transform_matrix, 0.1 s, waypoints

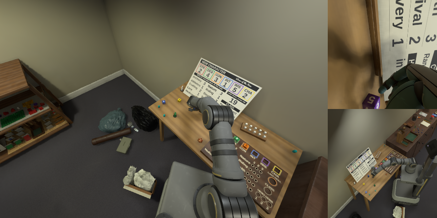R 538 1 774, -43 -56 -71, 80 -60 0, 20, tips 13 17 104, 13 62 105, 5 36 62. Base. Camera 11 182 1483, 58 19 -80, 31 -95 0
matrix: 0.424 0.798 -0.427 0.538 0.565 -0.602 -0.564 0.001 -0.707 -0.002 -0.707 0.774; gripper: 0.020; thumb: 0.013 0.017 0.104; index: 0.013 0.062 0.105; middle: 0.005 0.036 0.062
base: 0.000 0.000 0.000

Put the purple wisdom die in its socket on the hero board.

matrix: 0.424 0.800 -0.425 0.533 0.567 -0.600 -0.564 -0.005 -0.706 -0.002 -0.708 0.766; thumb: 0.012 0.016 0.104; index: 0.013 0.061 0.105; middle: 0.005 0.037 0.062
base: 0.001 0.000 0.001
